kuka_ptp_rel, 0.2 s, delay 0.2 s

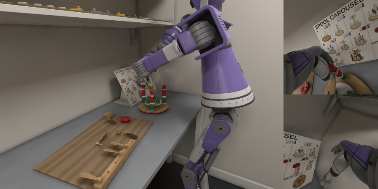R joints -52 141 43 119 46 -96 135, 490 -285 291, 27 -33 -91, 58 -70 42, 96, tips 15 -12 123, 21 106 124, 4 106 125, -13 107 122. L joints 73 10 -82 94 25 -98 98, 471 -45 159, 1 -4 -100, -94 -35 1, 30, tips 15 -24 125, 24 -69 125, 7 -70 125, -10 -40 66. Torso joints 520. Base. Camera -171 945 501, 52 -79 -33, -84 -54 -4

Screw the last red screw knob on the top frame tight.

R: PTP_REL {A1 -0.01, A2 0.09, A3 0.05, A4 0.00, A5 0.06, A6 -0.07, A7 0.03}
L: PTP_REL {A1 0.04, A2 0.89, A3 -0.17, A4 0.94, A5 0.02, A6 1.34, A7 -1.31}
L: GRIP(23.4)
L: SET_thumb({thumb_x 0.1, thumb_y -0.6, thumb_z 0.0})
L: SET_index({index_x -1.0, index_y -0.7, index_z 0.0})
L: SET_middle({middle_x 0.0, middle_y -1.4, middle_z 0.0})
